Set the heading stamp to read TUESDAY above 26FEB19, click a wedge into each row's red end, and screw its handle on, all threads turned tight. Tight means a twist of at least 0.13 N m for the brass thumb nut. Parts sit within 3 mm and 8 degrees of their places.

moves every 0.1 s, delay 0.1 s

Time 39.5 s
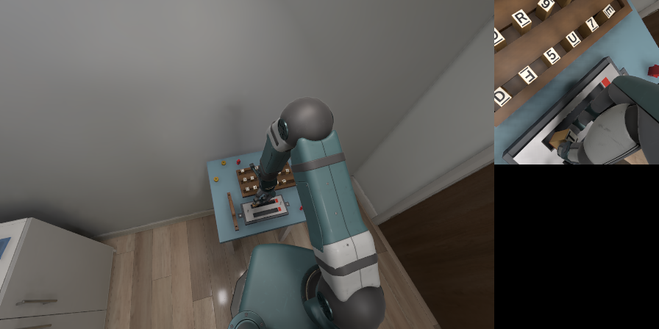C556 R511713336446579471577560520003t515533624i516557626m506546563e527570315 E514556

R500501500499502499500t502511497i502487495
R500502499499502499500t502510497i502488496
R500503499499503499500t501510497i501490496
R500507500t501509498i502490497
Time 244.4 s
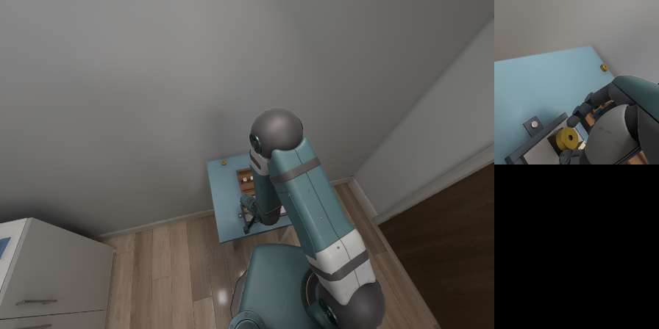C556 R500713327502600502448499585015t509527624i521569626m507544570e513573311 E514556

Rt509496501
Rt507508500i493499500
Rt503507500i497496500m500500501
Ri499495500
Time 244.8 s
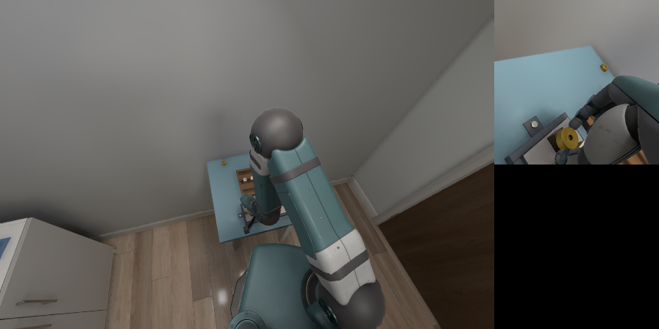C556 R500713327502600502448499585015t514526625i516569626m506544574e513573311 E514556

Rt501501500
Rt501507498i501494498m500500499
Rt501512496i501490497m500500497
Rt502516495i502487496
Rm500500497
Ri502487496m500500497
Rt501514496m500500497
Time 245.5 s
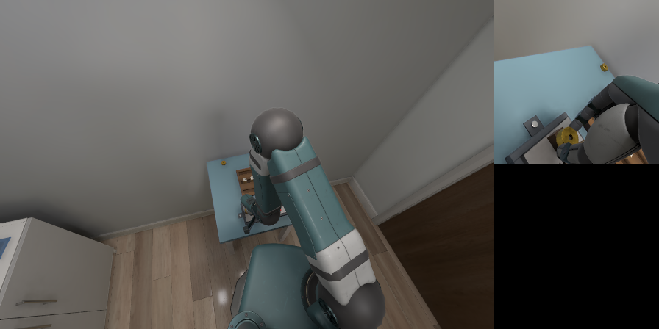C556 R500713327502600502448499585009t515531624i515566625m506544571e513573311 E514556

Rm500500497
hold
Rm500500497
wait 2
Rm500500497
hold
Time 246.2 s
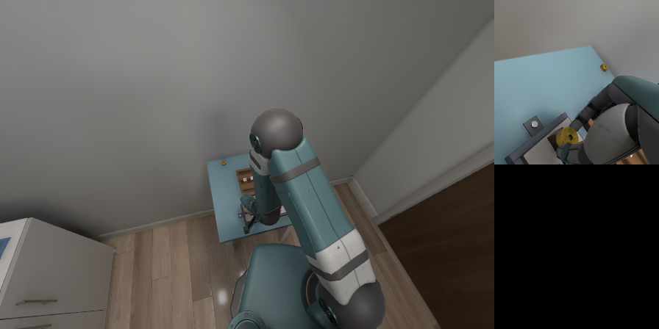C556 R500713327502600502448499586009t515531625i515566625m506544566e513573311 E514556

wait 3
Rt501512497i502489497m500500501
Rt500499500i500501500m500500502
Rt499495500i500505500m500500503
Rt495496500i504504500m500500503
Rt490500500i510500500m500500503
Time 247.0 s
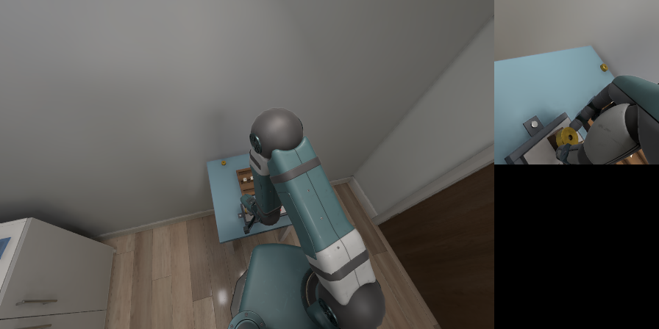C556 R500713327502600502448499586012t514529625i515567625m506544565e513573311 E514556

Rt486505500i514495500
Rt487508500i512493500m500500502
Rt495509499i506492499
Rt504512499i498489498
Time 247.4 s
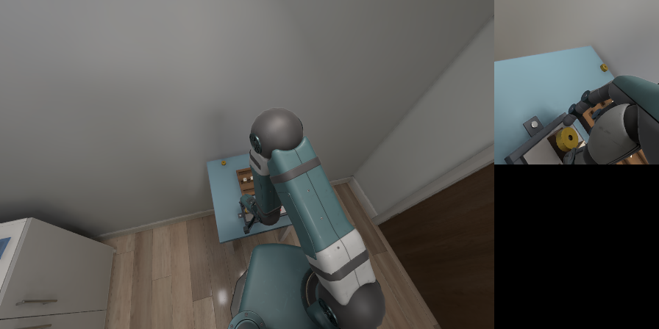C556 R500713327502600502448499585009t501531625i529565625m506544568e513573311 E514556

Rt511514499i493486497m500500501
Rt513509500i493489497
Ri494491497
Rt512508499m500500501
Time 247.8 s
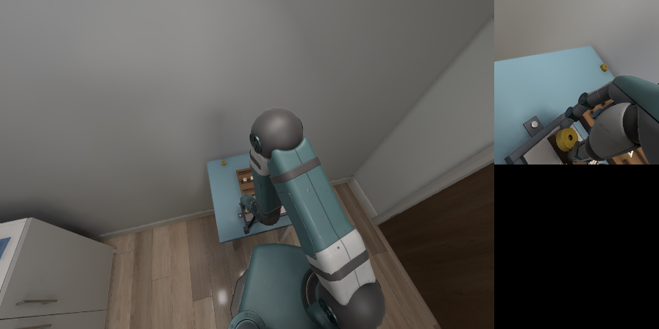C556 R500713327502600502448499585000t501537625i528559625m506544569e513573311 E514556

hold
Rt513509498i495491496
Rt513510498
Rt512511497i495491496
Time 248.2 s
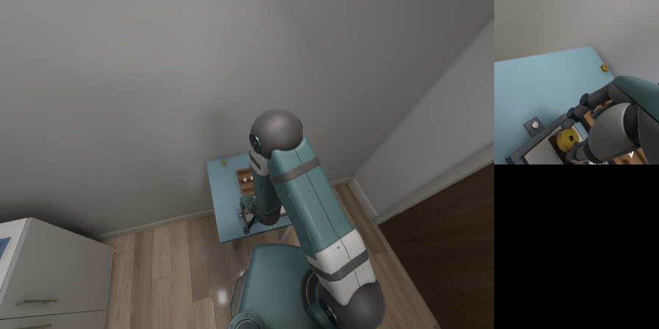C556 R500713327502600502448499585003t503535625i526560625m506544570e513573311 E514556

Rt512512497
Ri496490496
Rt503500500i499502500
Rt500497500i500504500
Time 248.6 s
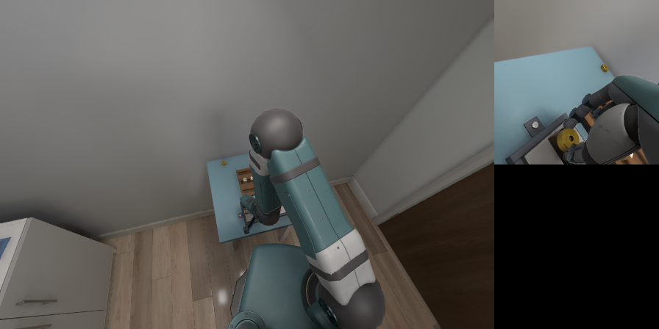C556 R500713327502600502448499585005t506533625i523563625m506544570e513573311 E514556

Rt500496500i502505500
Rt499498500i503503500
Rt496500500i505500500
Rt494503500i506497500
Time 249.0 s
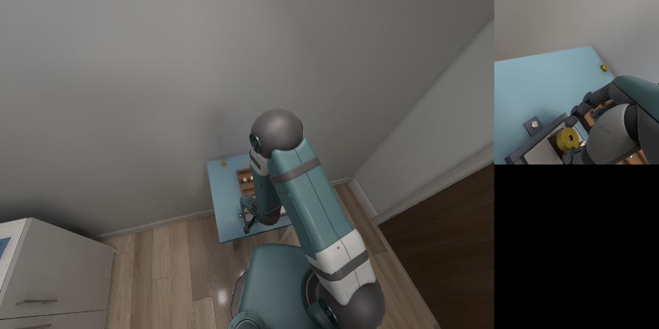C556 R500713327502600502448499585011t506530625i524567625m506544570e513573311 E514556

Rt493505500i506495500
Rt496506500i503494500
Rt503509500i498492499
Rt510513499i494488497
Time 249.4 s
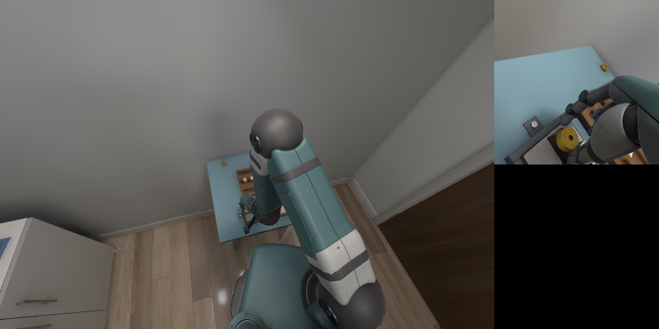C556 R500713327502600502448499585006t498533625i531563625m506544570e513573311 E514556

Rt512514498i493487496
Rt513509499i495491497
Ri495491497
hold
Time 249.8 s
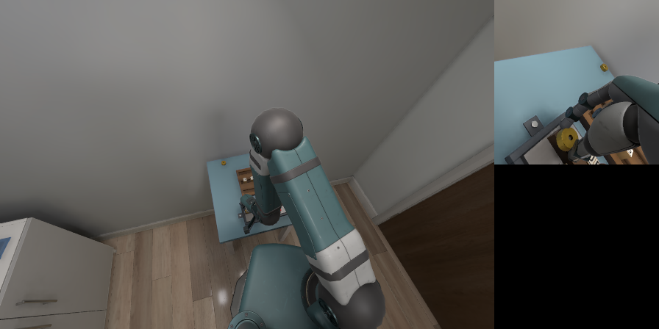C556 R500713327502600502448499585000t501537625i528559625m506544570e513573311 E514556

hold
Ri496491497
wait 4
Rt506511498
Rt500504499i500498499
Rt496498499i503504499
Rt498497500i502505500
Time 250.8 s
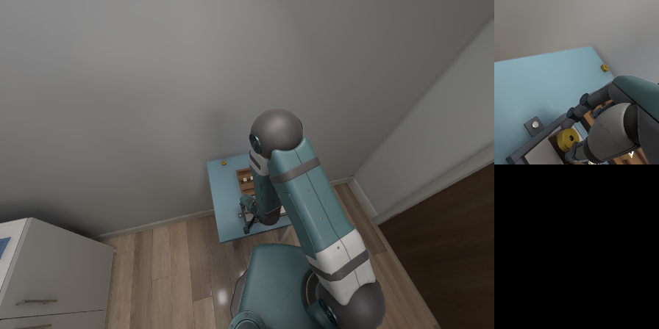C556 R500713327502600502448499585003t503534625i527560625m506544570e513573311 E514556

Rt503495500i498507500
Rt509494500i492507500
Rt512494500i488505500
Rt499500500i501500500
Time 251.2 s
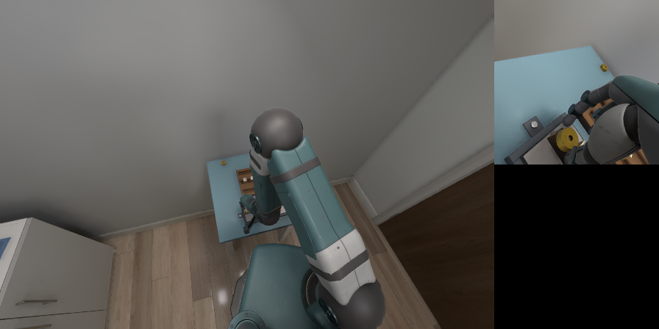C556 R500713327502600502448499585010t504530625i526567625m506544570e513573311 E514556

Rt501499500i498499500m500500502
Rt505497499i497499500m500500504
hold
Rt506496499i496502500
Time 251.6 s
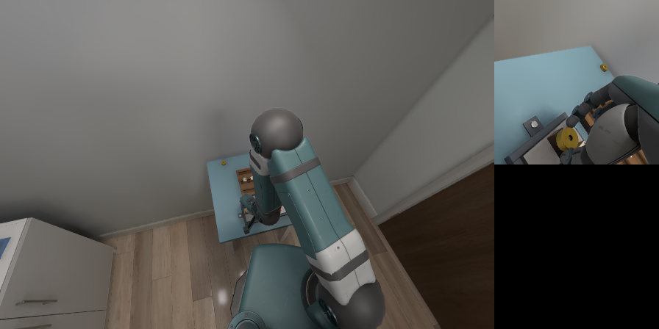C556 R500713327502600502448499585013t509528625i520568625m506544572e513573311 E514556

Rt502497500i497502500
R500500500502497499500
R499500499505491496500
R499501499508485492500
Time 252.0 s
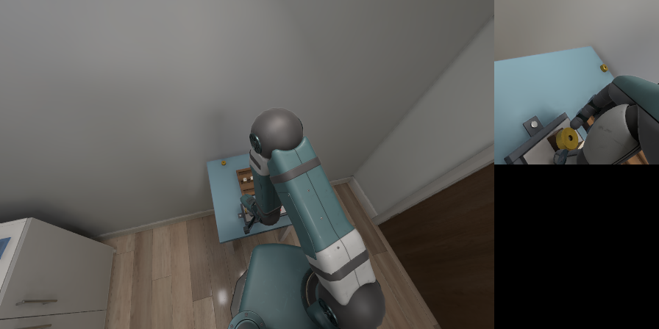C556 R500713327503600503447499585019t515524624i515570625m506544574e513573311 E514556

R498502498511481490500
R498502498511481490500
R499501499508487493500
R500500499504493496500
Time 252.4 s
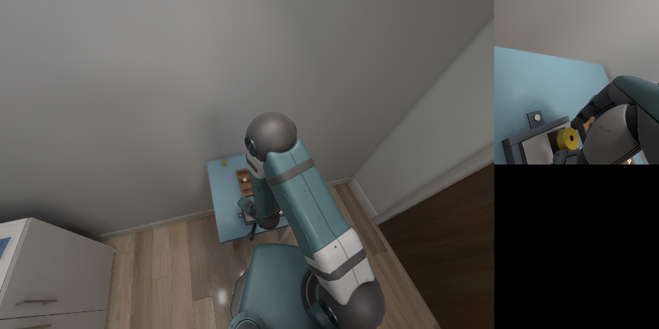C556 R500713327513597519427496568019t515523624i515570625m506544574e510575311 E514556

R500500499
hold
hold
Rt500504500i500497500
Rt500506500i500495500
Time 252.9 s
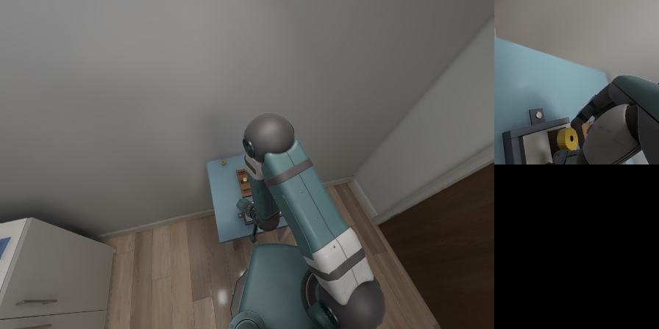C556 R500713327515596524423496563019t515523624i515570625m506544574e510576311 E514556

hold
Rt500505500i500495500
Rt500499500i500495500
Rt500503499i500497499
Rt501514496i502487496m500500498
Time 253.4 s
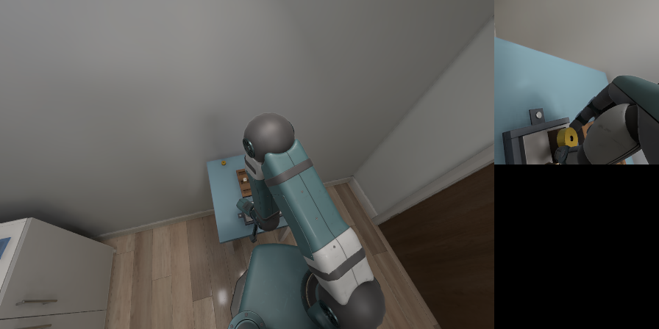C556 R500713327515596524423496564012t515527624i515565625m506544574e510576311 E514556

Rt503525492i504478492m500500497
Rt503529489i505474489
Rm500500497
Ri503474489m500500497
Rm500500497
Rt504527490m500500497
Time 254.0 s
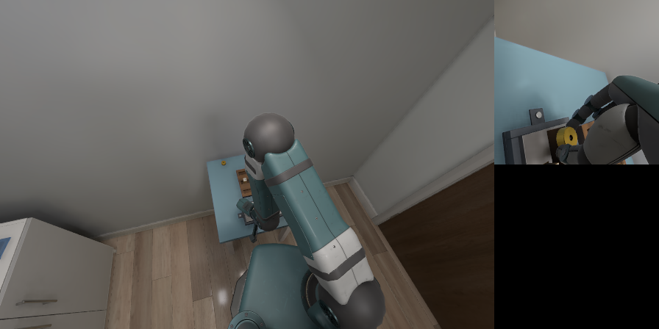C556 R500713327515596524423496564008t515530624i521563625m506544570e510576311 E514556

hold
Rt506527489i491477489m500500497
R500500503499502501500t508526489m500500497
R500500504498504502500t509526489i492478489
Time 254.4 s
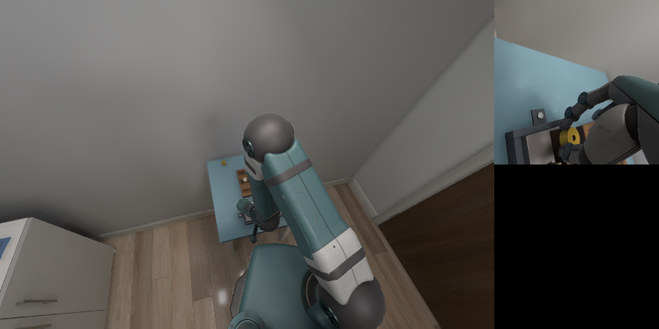C556 R500713327515596523423496564003t513533623i528558624m506544567e510576311 E514556

R502500506496509505500t501521491i494480491m500500497
R505499508493514507500
R509499509491519510500t496508496i499482491m500501498
R512499509491523512500
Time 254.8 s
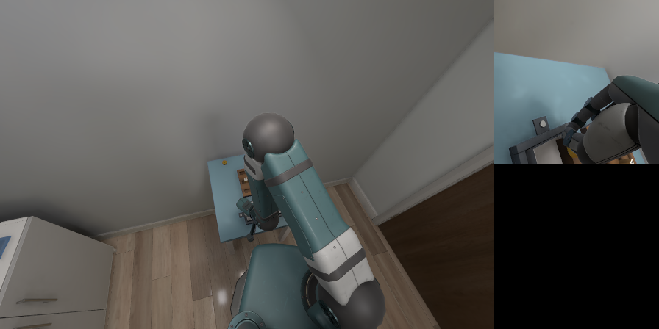C556 R499713326510598515431496572000t520548618i518556623m507544563e511575311 E514556

R513500509491524514500t499511496i503480491
R514501508492525514500
R515501507494523513500
R516501507496520512500t499514495i503480491
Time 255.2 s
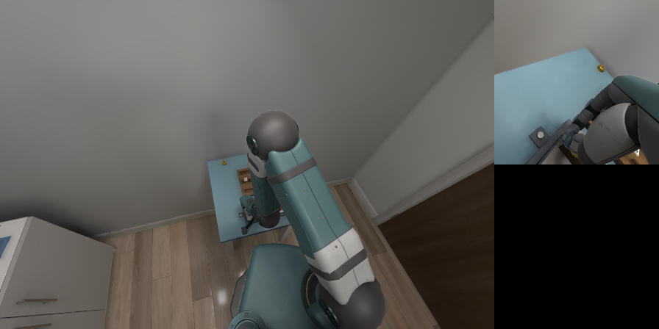C556 R499713327493600501458496591000t519546619i517554623m507545562e513574312 E514556

R517502506497515509500t500514494
R516502506498510505500t500515494
R513501505499506502500t498516493i502480489
hold
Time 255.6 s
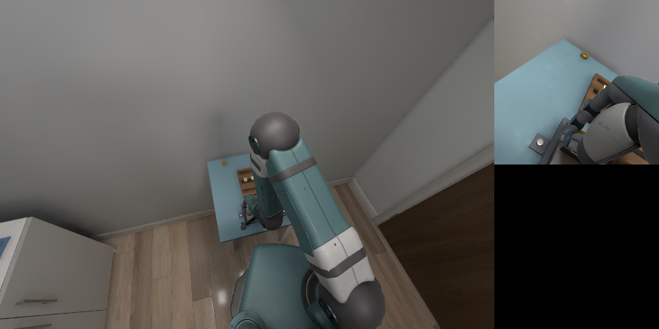C556 R499713327478598499478496597000t521544621i520552623m507545562e514577314 E514556

Rt498518492i501480490
hold
hold
R509501502500500499500t497512495i500486493m500499502
R504501501500498499500t496495501i498503499m500498507
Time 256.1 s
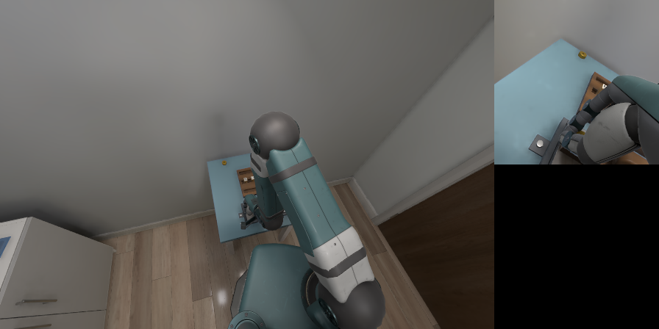C556 R499713327477597499479496598000t521543621i519551624m507545562e515577314 E514556

R502500500500498499500t495481503i498518502m500500508
R503500500500499499500t496478503i498522502m500500509
R502499500i497524502
R501499501501500500500m500499504
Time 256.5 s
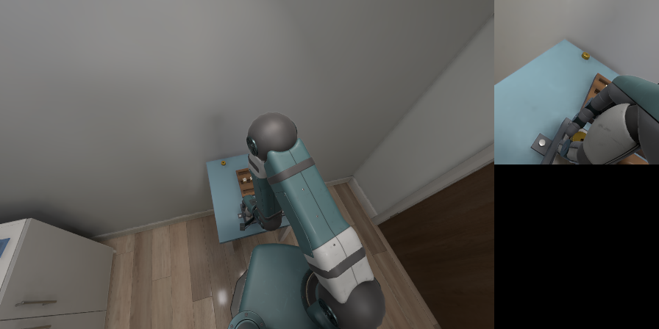C556 R497714326478598498476496597009t516530624i517563625m507544570e512577313 E514556

R500500500t500497500i499503500
Ri500498500
hold
Ri500498500
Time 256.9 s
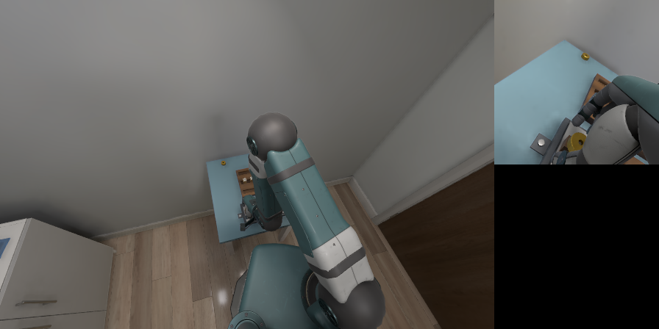C556 R497714326478598499476496597023t515521624i515575625m507543574e512577313 E514556

hold
R501500500
Ri500499500
hold
R500499500t500497500i500503500
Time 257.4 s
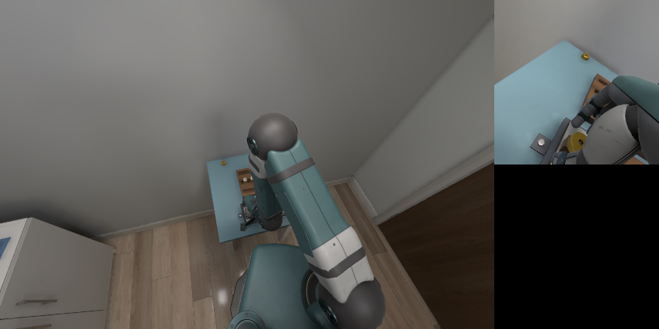C556 R497714326478598499476496597022t515521624i515573625m507543574e512577313 E514556

R500495500
R499490500
R498482503
R496475508
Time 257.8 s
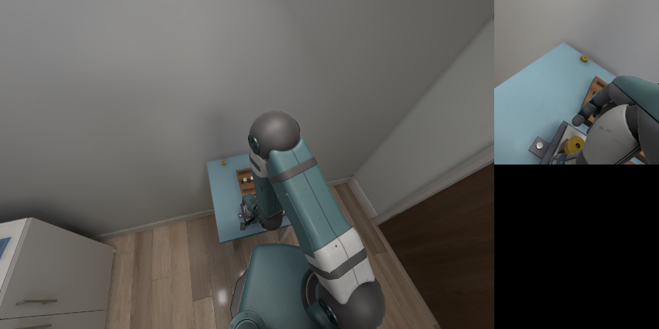C556 R497711326478598499476496597026t515518624i515576625m507543574e512575312 E514556

R492473520500499498500
R486476533501497497500
R480484547502496496500
R475493557502495495500
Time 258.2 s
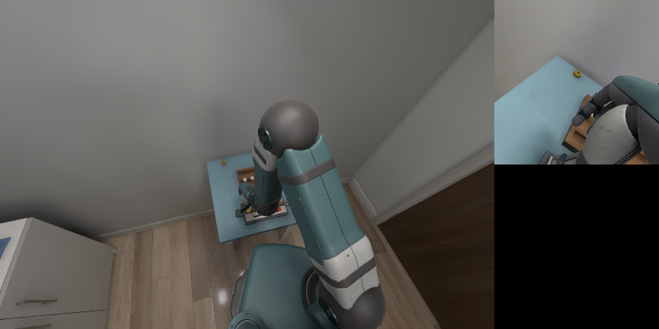C556 R493700337481598499473495596026t515518624i515576625m507543574e516563306 E514556

R473498563502494494500
R473500565502494494500
R474503565503494494500
R474507565503494495500
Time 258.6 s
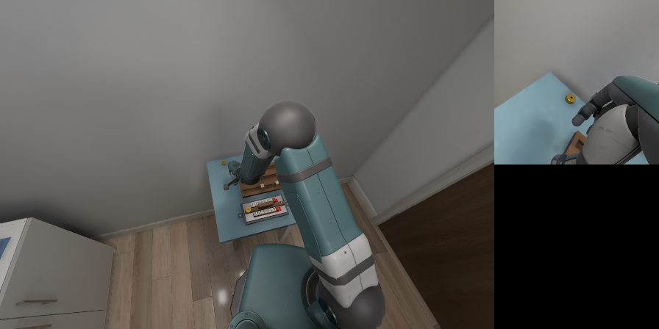C556 R481700364490599500465496593026t515518624i515576625m507543574e516566308 E514556

R474515564503494495500
R475523561503494495500
R480528550502495496500
R485530538502496497500
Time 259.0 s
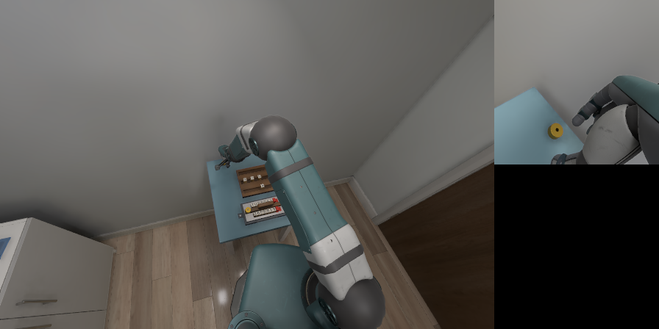C556 R471707390497600503456496590027t515518624i515576625m507543574e513582316 E514556

R491528523502497498500
R496524510
R499517502
R500509500
